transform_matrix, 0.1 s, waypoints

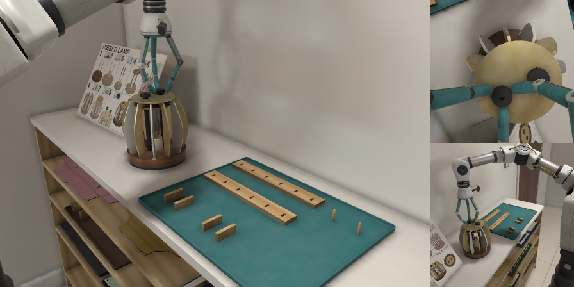R 541 161 207, 0 0 -100, -69 72 0, 30, tips 0 -21 199, 19 10 199, -18 12 199. Base. Camera 59 -778 478, 54 75 -39, 81 -58 -1
matrix: -0.720 -0.694 -0.003 0.541 -0.694 0.720 0.002 0.161 0.000 0.003 -1.000 0.207; gripper: 0.030; thumb: 0.000 -0.021 0.199; index: 0.019 0.010 0.199; middle: -0.018 0.012 0.199
base: 0.000 0.000 0.000

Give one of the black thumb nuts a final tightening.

matrix: -0.728 -0.685 0.000 0.541 -0.685 0.728 0.000 0.161 0.000 0.000 -1.000 0.224; gripper: 0.033; thumb: 0.000 -0.022 0.199; middle: -0.019 0.012 0.199
